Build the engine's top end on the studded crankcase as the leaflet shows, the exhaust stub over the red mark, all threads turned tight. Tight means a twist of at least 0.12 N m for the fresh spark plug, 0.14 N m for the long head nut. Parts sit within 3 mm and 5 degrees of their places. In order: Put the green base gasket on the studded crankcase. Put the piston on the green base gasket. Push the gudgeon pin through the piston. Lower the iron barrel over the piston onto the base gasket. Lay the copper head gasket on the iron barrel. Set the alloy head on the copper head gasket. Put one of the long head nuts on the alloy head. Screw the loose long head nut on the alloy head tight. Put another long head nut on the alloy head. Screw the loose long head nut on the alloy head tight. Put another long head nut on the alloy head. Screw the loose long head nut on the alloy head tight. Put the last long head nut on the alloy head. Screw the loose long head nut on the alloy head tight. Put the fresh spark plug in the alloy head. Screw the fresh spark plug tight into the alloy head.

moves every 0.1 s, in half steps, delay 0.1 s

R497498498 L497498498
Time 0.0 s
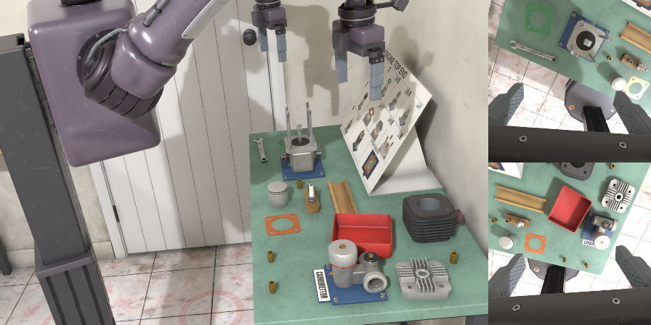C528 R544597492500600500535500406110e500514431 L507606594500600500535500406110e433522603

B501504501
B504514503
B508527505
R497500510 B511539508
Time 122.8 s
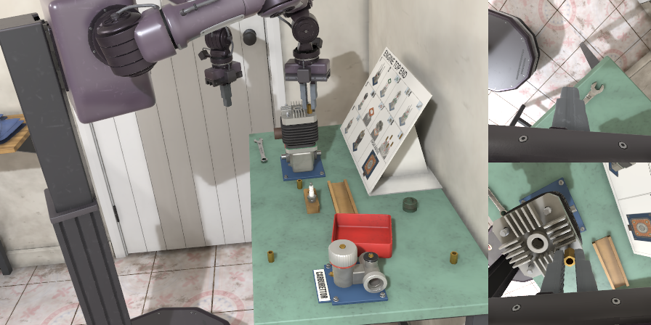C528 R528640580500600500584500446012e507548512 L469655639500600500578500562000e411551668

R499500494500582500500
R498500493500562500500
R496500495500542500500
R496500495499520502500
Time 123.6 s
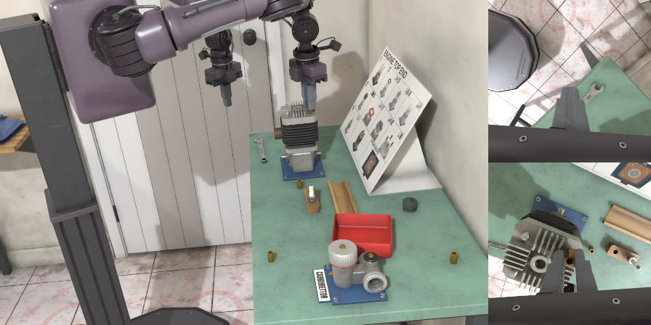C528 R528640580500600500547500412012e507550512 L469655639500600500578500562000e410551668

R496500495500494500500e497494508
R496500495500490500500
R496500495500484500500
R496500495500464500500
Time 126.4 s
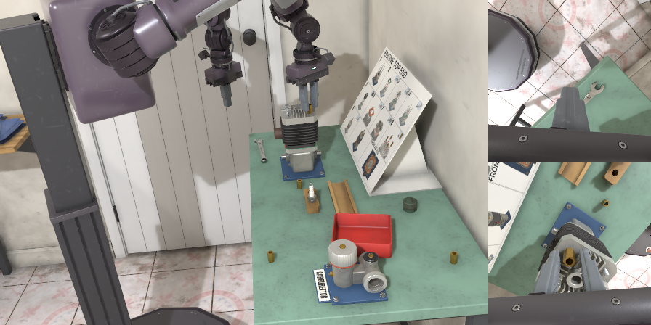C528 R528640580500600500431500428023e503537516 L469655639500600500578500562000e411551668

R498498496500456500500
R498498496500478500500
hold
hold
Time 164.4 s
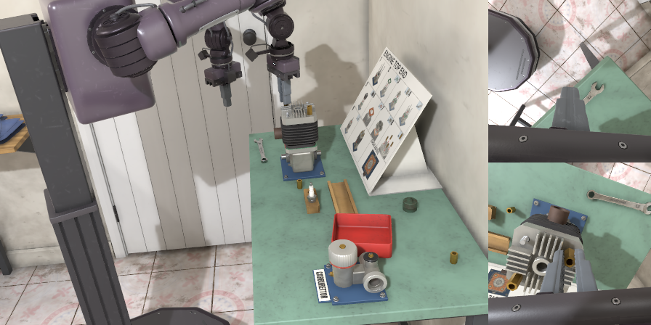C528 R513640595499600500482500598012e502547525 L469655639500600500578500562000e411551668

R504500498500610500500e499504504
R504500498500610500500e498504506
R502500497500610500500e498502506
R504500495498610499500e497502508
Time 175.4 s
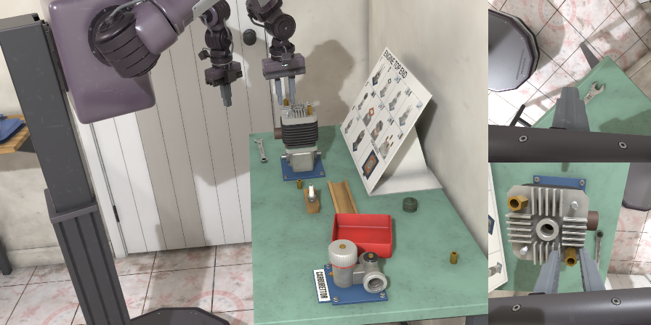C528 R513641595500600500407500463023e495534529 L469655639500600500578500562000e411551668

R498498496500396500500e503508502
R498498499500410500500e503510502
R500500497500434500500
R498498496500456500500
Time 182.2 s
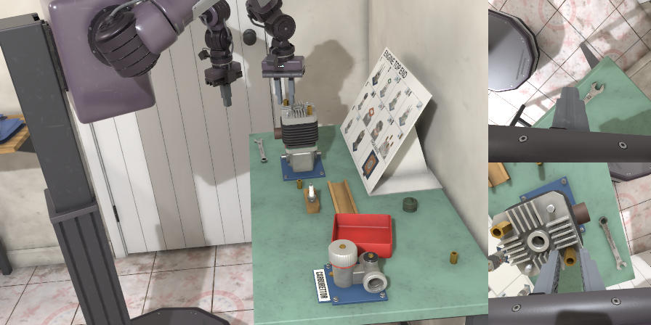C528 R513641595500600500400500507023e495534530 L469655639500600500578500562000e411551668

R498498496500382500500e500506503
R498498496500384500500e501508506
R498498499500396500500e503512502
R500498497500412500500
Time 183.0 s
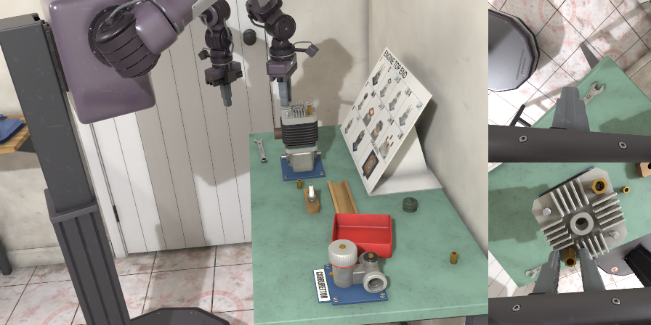C528 R513641595500600500468500405023e495533530 L469655639500600500578500562000e411551668

hold
hold
R498500496500502500477
R498500496500504500500
R498498496500508500500
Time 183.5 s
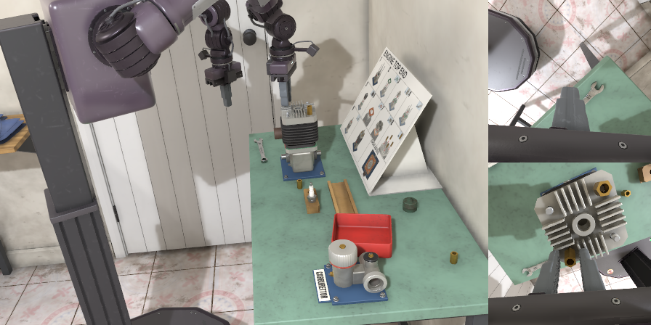C528 R513641595500600500468500405023e495533530 L469655639500600500578500562000e411551668

R500498497500516500500
R500498497500536500500
R498500499501558498500
R498500499501584498500
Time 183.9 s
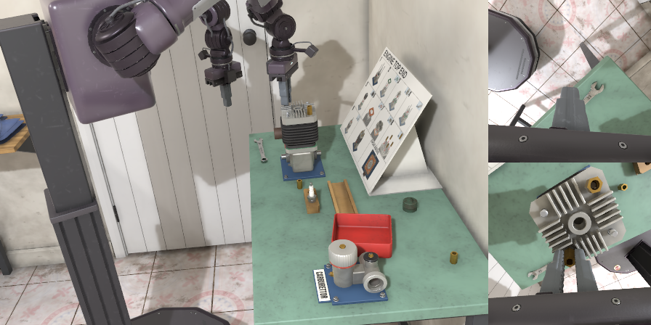C528 R513641595500600500449500414012e496535529 L469655639500600500578500562000e411551668

R498500499502606501500
R498500499502614501500
R498500499502616501500
R500498500502616501500
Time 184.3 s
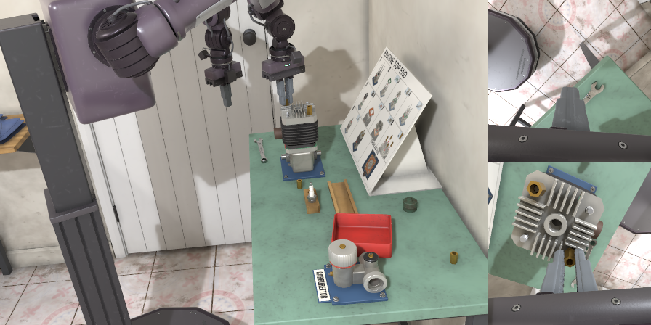C528 R513641595500600500403500475012e500542526 L469655639500600500578500562000e411551668

R500498500500618500500
R500498500500618500500
R501500498500616500500e503518502
R501500498501616498500e499504504
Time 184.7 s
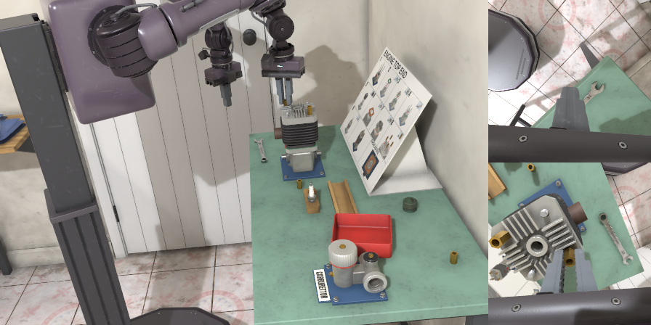C528 R513641595500600500420500560012e502548525 L469655639500600500578500562000e411551668

R503500500501618498500e499500502
R503500500500618500500e498500503
R503500500500616500500e498506506
R502500497500616500500e499506504
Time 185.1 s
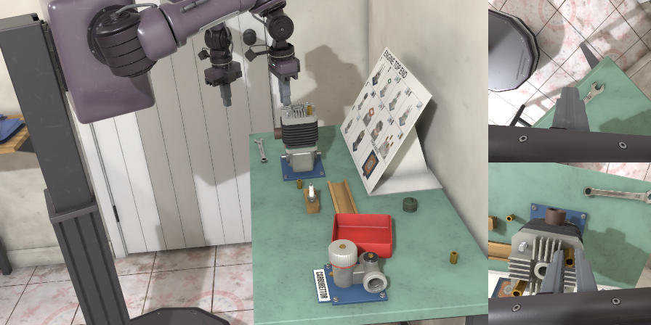C528 R513641595499600500496500600012e502548525 L468655639500600500578500562000e411551668

R502500497500618500500e499500502
R502500497500618500500e499500502
R502500497500616500500e499506504
R502500497500616500500e497500508
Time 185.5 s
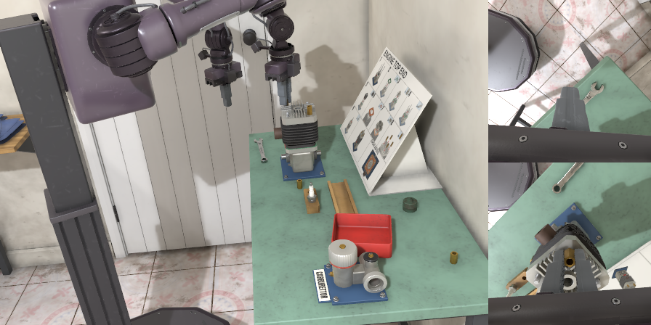C528 R513641595500600500575500566012e502548525 L469655639500600500578500562000e411551668

R501500496500618500500e498496503
R501500496500618500500e498502506
R501498496500616500500e498504506
R501498496500604500500e498504506
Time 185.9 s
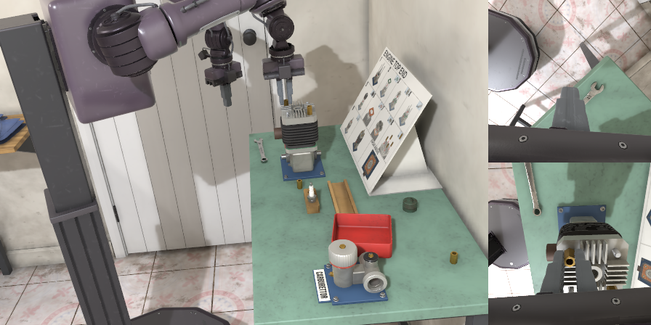C528 R513641595500600501596500472012e502548525 L469655639500600500578500562000e411551668

R501498496499590502500e497502508
R499498494499566502500
R499498494500544500500
R499498494500522500500
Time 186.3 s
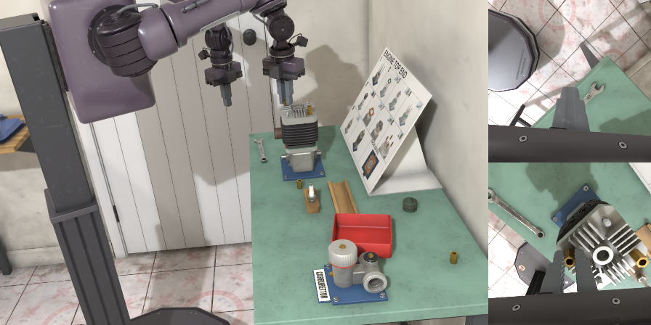C528 R513641595500600500569500428012e503549525 L469655639500600500578500562000e411551668

hold
hold
R498498496500498500511
R498498496500496500500
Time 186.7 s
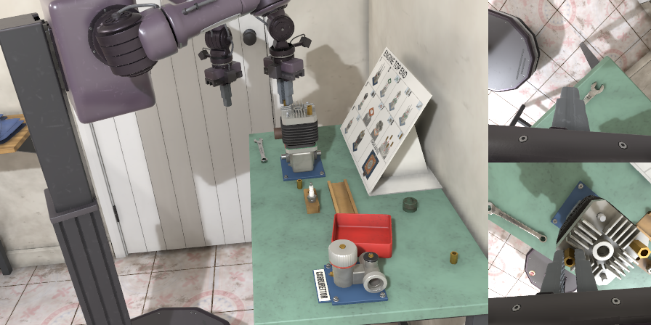C528 R513641595500600500567500426012e503549525 L469655639500600500578500562000e411551668

R498498496500490500500
R498498496500484500500
R498500496500464500500e493488510
R500500497500442500500
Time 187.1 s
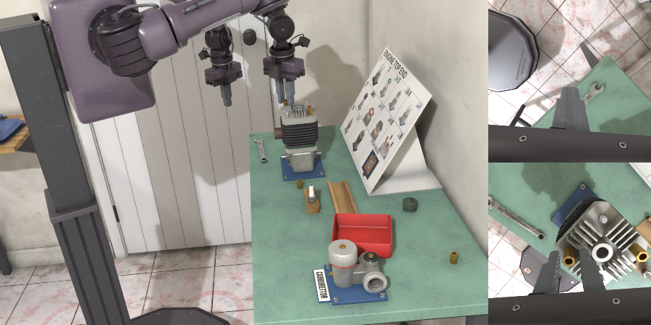C528 R513641595500600500578500437023e502548525 L469655639500600500578500562000e411551668

R498498499501416498500
R497498498501394498500
R498498496500384500500e485470514
R500498497500384500500
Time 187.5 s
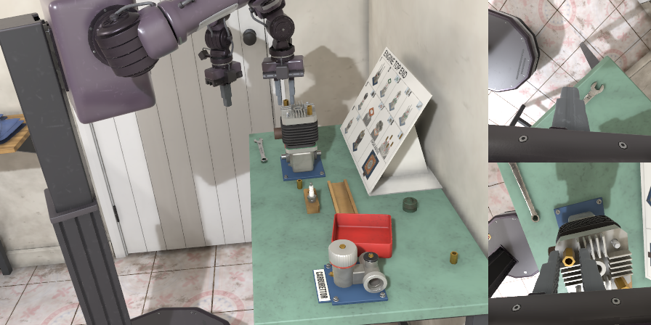C528 R513641595500600500600500507023e500542526 L469655639500600500578500562000e411551668

R500498497500384500500
R497498498500384500500e478470516
R498498496501384498500
R498498496501384498500e487484511
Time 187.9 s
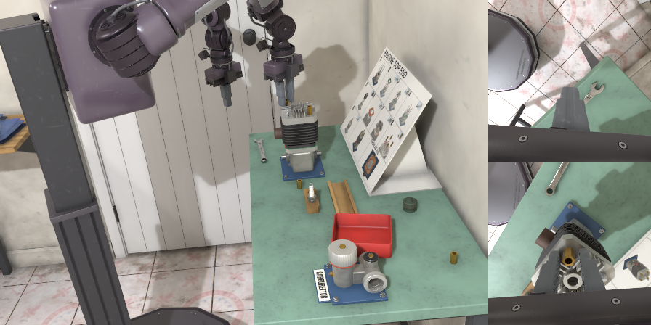C528 R513641595500600500558500582023e496535529 L469655639500600500578500562000e411551668

R498498496500384500500e497500508
R500498497500382500500e499504504
R500500497500382500500e499506504
R500498497500384500500e499504504
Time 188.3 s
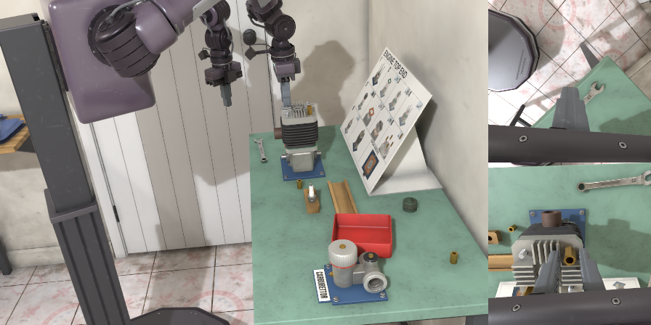C528 R513641595500600500472500596023e495534529 L469655639500600500578500562000e411551668

R497498498500384500500e499504504
R497498498501382498500e499504504
R498500496503382500500e499500502
R500498497502384501500e498502506
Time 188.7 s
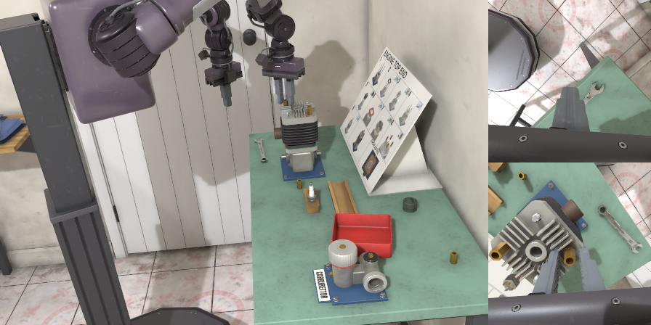C528 R513641595500600501408500539023e495534529 L469655639500600500578500562000e411551668

R500498497500384500500e498504506
R500500497501384498500e499506504
R500498497501382498500e499504504
R498498496500384500500e501506506
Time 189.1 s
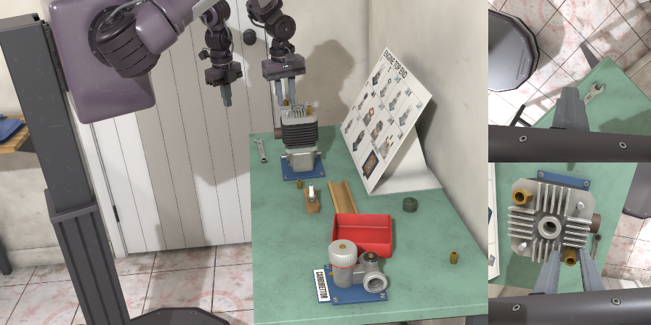C528 R513641595500600501412500453023e495533529 L469655639500600500578500562000e411551668

R498498496500396500500e505512504
R500500497500412500500
R500498497500434500500e494498508
R497498498501456498500
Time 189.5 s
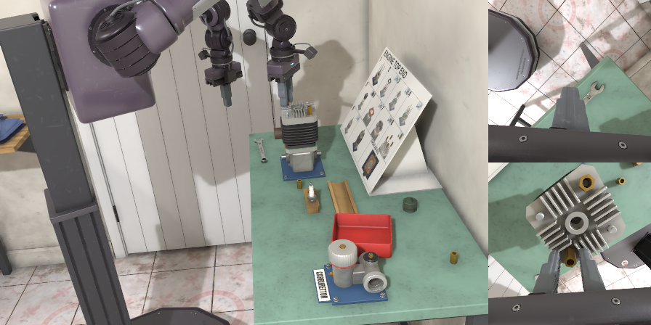C528 R513641595500600500460500408023e495533530 L469655639500600500578500562000e411551668

R498498496500478500500
hold
hold
hold
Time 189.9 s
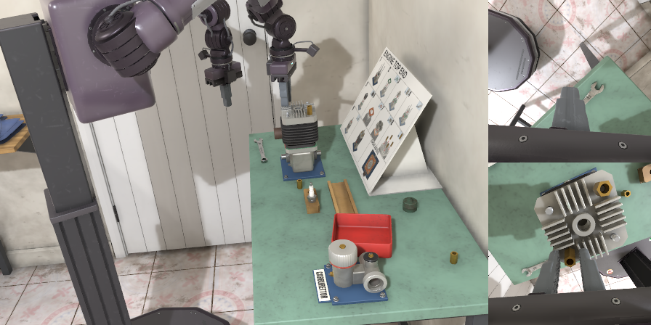C528 R513641595500600500469500405023e494533530 L469655639500600500578500562000e411551668

R497500498500500500477
hold
hold
hold
hold
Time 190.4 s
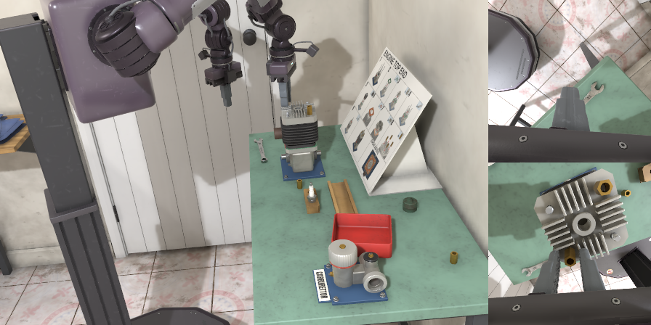C528 R513641595500600500469500405013e494533530 L469655639500600500578500562000e411551668

R500498497
hold
hold
R500498497501514498500
R500498497501538498500
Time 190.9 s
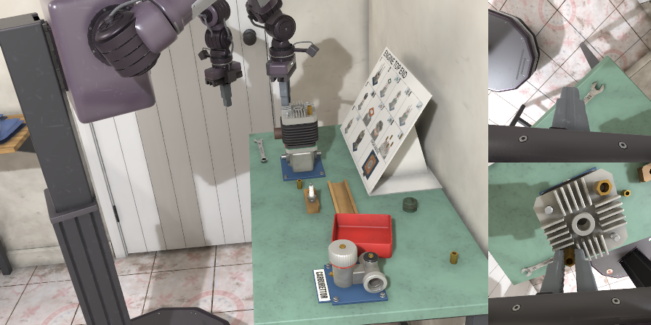C528 R513641595500600500465500406012e495533530 L469655639500600500578500562000e411551668

R500498497500568500500
R500498497502594501500
R500498497502608501500
R500498497500610500500
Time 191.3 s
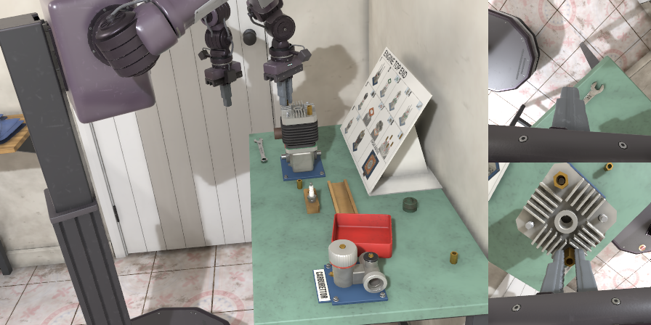C528 R513641595500600500415500447012e498538527 L469655639500600500578500562000e411551668

R500498497500612500500
R500498497500612500500
R501498498500612500500
R501498498500612500500
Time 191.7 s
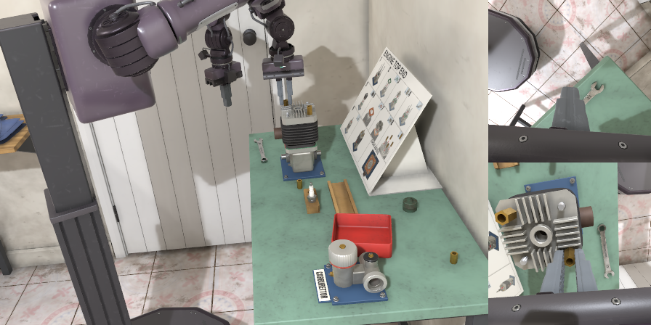C528 R513641595500600500404500528012e502545526 L469655639500600500578500562000e411551668

R501498498500612500500e503522502
R501498498500612500500e500510503
R501498498500612500500e499502502
R501498498500612500500e498500503
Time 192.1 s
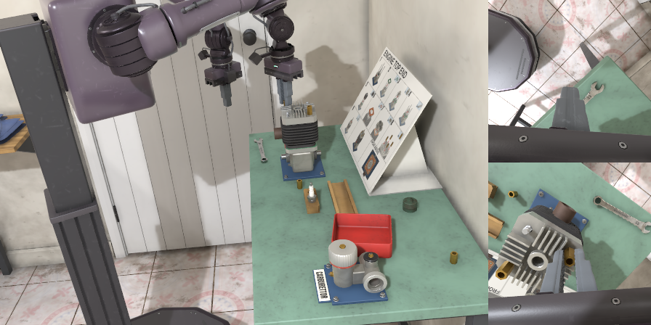C528 R513641595500600500458500591012e502548525 L469655639500600500578500562000e411551668

R501498498500614500500e499502502
R501498498500612500500e498498503
R501498498500612500500e498504506
R501498498500612500500e499502502
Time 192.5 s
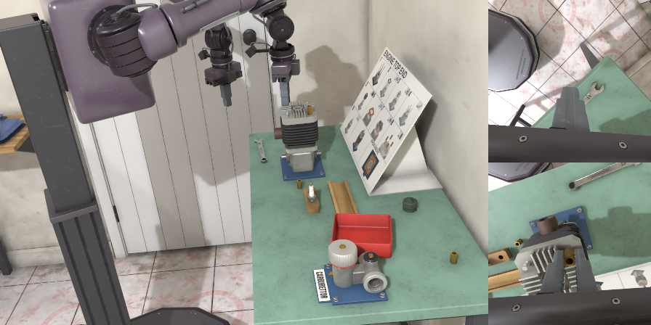C528 R513641595500600500541500591012e502549525 L469655639500600500578500562000e411551668

R501498498500612500500e496496505
R501498496500612500500e498502506
R501498496500606500500e498502506
R501498496500594500500
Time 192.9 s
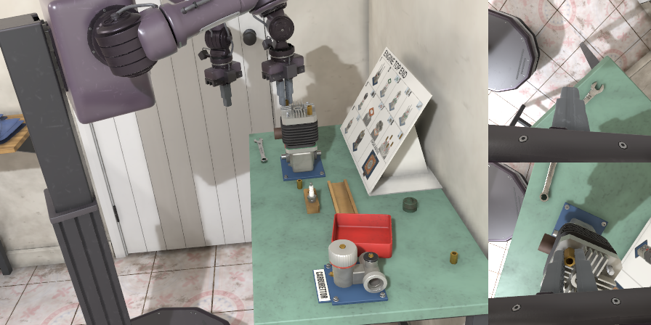C528 R513641595500600500595500531012e502548525 L469655639500600500578500562000e411551668

R501498496500580500500e497500508
R500498497500566500500
R500498497500552500500
R500498497500544500500e497502508
